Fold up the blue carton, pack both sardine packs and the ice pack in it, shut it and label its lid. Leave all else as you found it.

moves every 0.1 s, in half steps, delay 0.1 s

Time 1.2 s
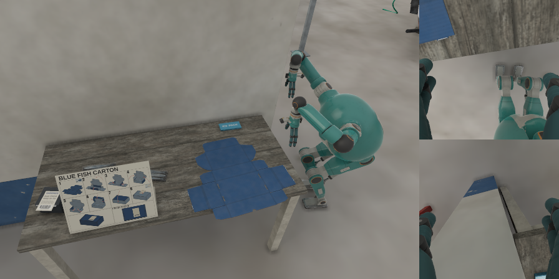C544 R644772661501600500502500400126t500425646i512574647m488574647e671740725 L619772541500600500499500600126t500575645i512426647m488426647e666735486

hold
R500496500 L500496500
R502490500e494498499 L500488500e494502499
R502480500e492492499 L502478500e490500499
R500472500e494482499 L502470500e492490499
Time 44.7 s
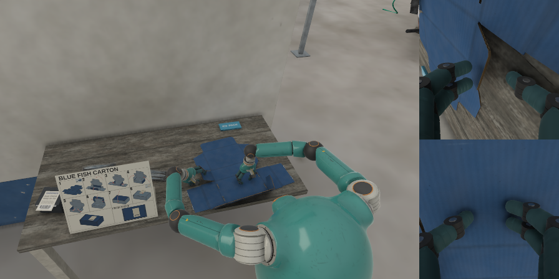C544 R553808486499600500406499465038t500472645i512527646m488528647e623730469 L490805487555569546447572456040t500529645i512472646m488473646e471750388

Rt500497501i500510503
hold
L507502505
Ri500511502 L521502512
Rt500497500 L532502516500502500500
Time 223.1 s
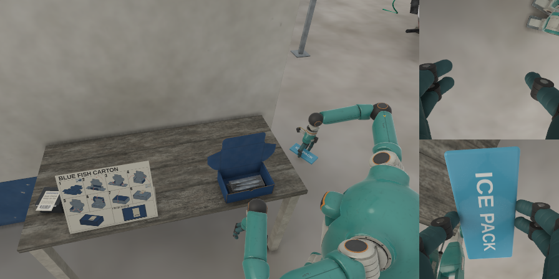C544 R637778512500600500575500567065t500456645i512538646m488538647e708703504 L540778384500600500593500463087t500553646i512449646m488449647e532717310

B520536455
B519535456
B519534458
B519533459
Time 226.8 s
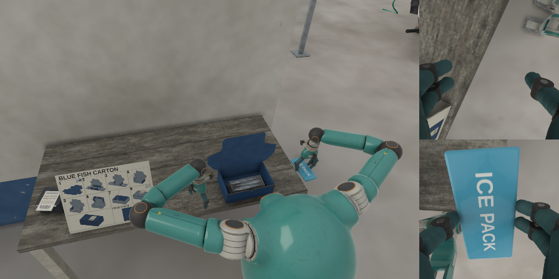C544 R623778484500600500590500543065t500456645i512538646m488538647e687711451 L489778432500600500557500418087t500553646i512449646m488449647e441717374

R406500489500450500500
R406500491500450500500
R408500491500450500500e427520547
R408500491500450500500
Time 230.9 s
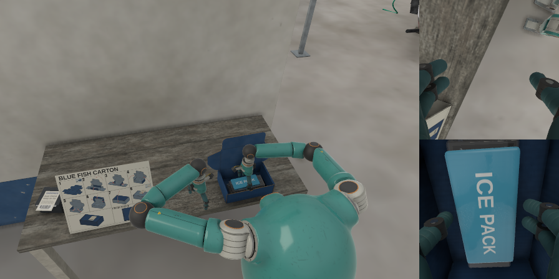C544 R550800477499600500474500596086t500447645i512550647m488550647e624734470 L489778432500600500557500418098t500558646i512443646m488443647e441717374

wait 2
R500498500
R500486500
R500468500 L500496504502498500500
R502438496e503462508 L499480524511486493500
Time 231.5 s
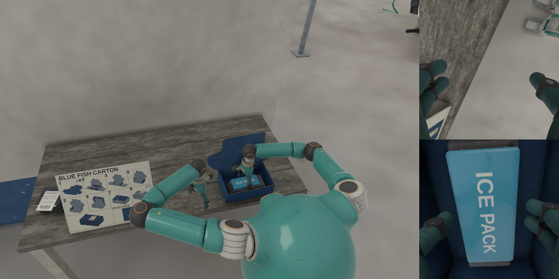C544 R550798477499600500474500596087t500448645i512551647m488551647e624732471 L489778432500600500558500418098t500558646i512443646m488443647e441717374

R505412489500502500500 L497462545521472487500
R513406476500504500500 L496454553524466485500
R528416466500510504500 L497454557526466483500
R548426482504522514500 L497454557526466483500
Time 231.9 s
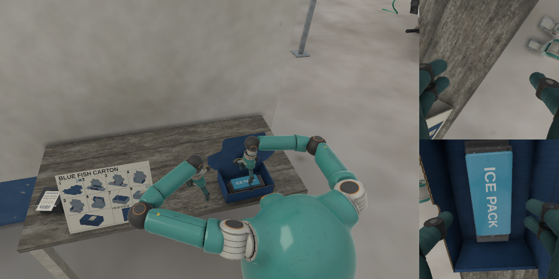C544 R552780473499600500476499597087t500448645i512551647m488551647e629722472 L488770442507599515573505432098t500559646i512443646m488443647e440714372

R567434506506534519500 L498454555526464485500
R577442521507540523500 L501452556526464485500
R577446525507542523500e614472479 L501454556526466485500
R575446525507542523500e611468469 L499454557526466485500
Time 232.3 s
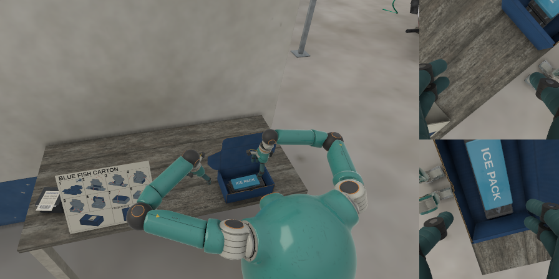C544 R567766475484598508502492600087t500448645i512551647m488551647e652717470 L488759455512592537589506456098t500559646i512443646m488443647e440713371

R575446525509540523500e608468461 L498454555526466485500
R576450527509542525500 L498454555526466485500
R574454532507542525500 L500460550524468485500
R573460542507540523500 L502472532517480490500
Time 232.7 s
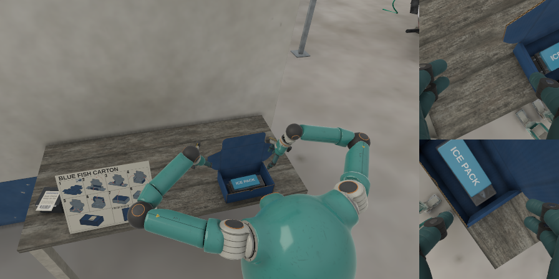C544 R585753482470593523539490592087t500448645i512551647m488551647e675710460 L488748469509581559599501484098t500559646i512443646m488443647e441714374

R573474552509542523500 L499492512
R569484558509542525500
R568488565509542525500
R568490566509542523500
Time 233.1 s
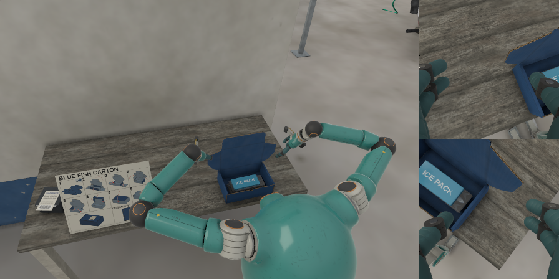C544 R598749493464586537564494577087t500448645i512551647m488551647e691704446 L488747471508579561599500487098t500559646i512443646m488443647e441715374

R564492561509538521500
R539496538506522513500
R514498514503508506500
L500500500
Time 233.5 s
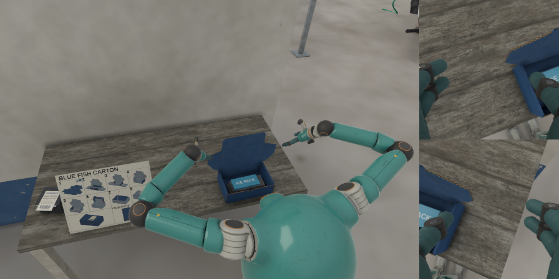C544 R609747503463579549579500561087t500448645i512551647m488551647e696701439 L488747471508579561599500487098t500559646i512443646m488443647e441715374

hold
R500504502t500497500i500503500m500503500 L498504502
R507522523t500494500i500506500m500506500 L480522518
R514544547 L460542535
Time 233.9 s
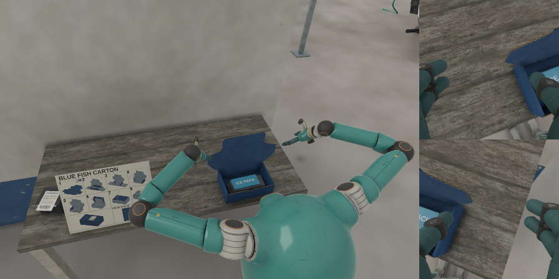C544 R609748504463579549580500560089t500446645i512552647m488552647e695702440 L487748471508579561599500487098t500559646i512443646m488443647e441716374

R515554559e486528522 L455552544
R511554559500502498500 L459552545
R500556552 L471554548500500502500
R487564546 L486562548e516530534
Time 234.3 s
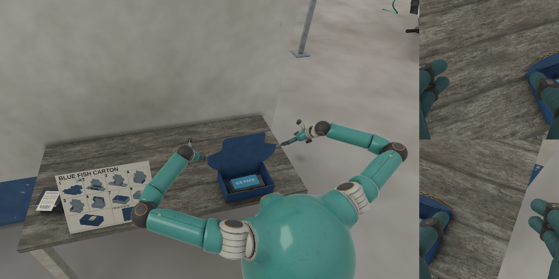C544 R611759517463579549580500560098t500442645i512557647m488557647e692710445 L478759481508579561599500487098t500559646i512443646m488443647e443722378

R477564541 L498564551e518530536
R472558536 L503558546
R476536515 L513536525
R481508494 L519508504
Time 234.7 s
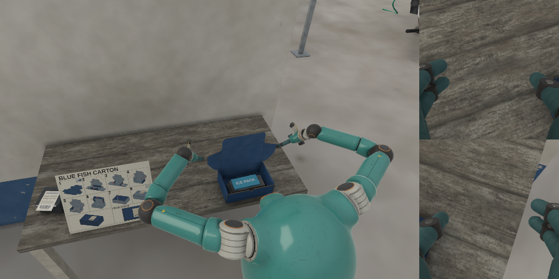C544 R606772525463579549580500560098t500442645i512557647m488557647e686719451 L478772491508579561599500487098t500559646i512443646m488443647e447728385

R488492483 L519492492
R489492479 L519492488
R499496472 L515498476
R505502461 L516504462
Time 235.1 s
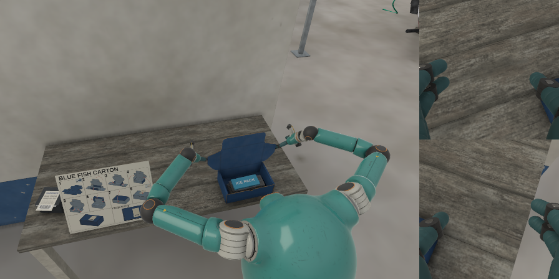C544 R604771521464579550580499560097t500443646i512557647m488557647e687718450 L482771489508579561599500487098t500558646i512443646m488443647e446728384

R503504453t500498500 L521506457
R496504452 L526504461
R487504455500494502500t500496499 L534504468500504500500
R475504459500490500500t500494499 L541506475500510500500t500504499
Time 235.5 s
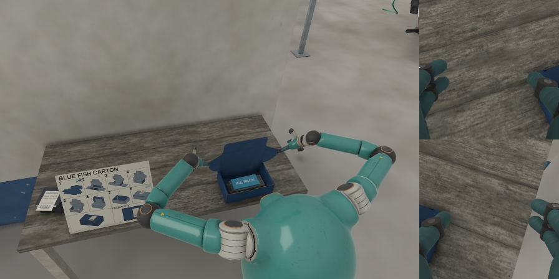C544 R604772511462579549579500561095t500445646i512557647m488557647e691717446 L487772479509579561599500486095t500555646i512443646m488443647e444728379

R466500468500486500500t500494499 L545502489500516500500t500505499
R459496477500482500500t500495499 L546496501500518500500t500505499
R456492483500478500500e484500516 L547492507500520500500e509494521
R456494483498478500500 L545494509500522500500
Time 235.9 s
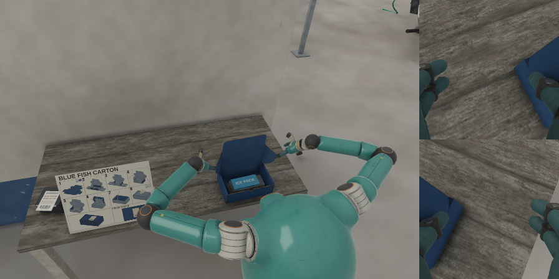C544 R596772505456579543570500571099t500441645i512557647m488557647e689717448 L497772478517579559596500473099t500559645i512443646m488443647e445729381

R458496483500484500500 L545496507500516500500t500503499
R459500481500492500500 L545500503
R474500487 L529500503500502500500
L510498501
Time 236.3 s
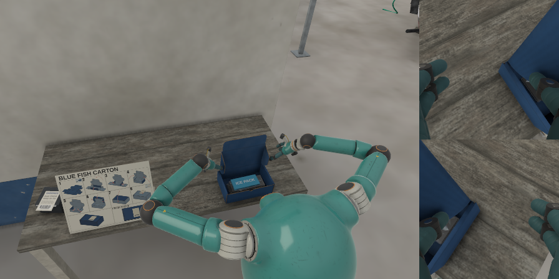C544 R589771502453579540564500577098t500442645i512557647m488557647e685720452 L505771479521579558594500466098t500558645i512443646m488443647e447730386

hold
hold
L505498509508520501500
L510494519517542504500t500504500
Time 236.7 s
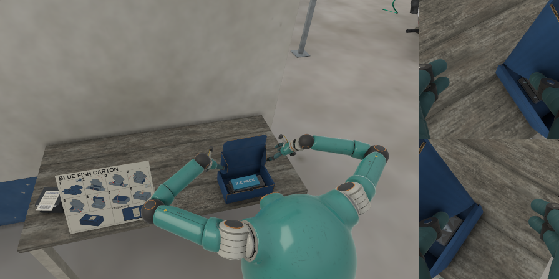C544 R589771501453579540564500577098t500442645i512557647m488557647e685720452 L506771480524578558591502460098t500558645i512443646m488443647e447730385

L511494521519550506500
L511494521521550506500
Rt500496500 L512494519521550504500
L514494516521550504500
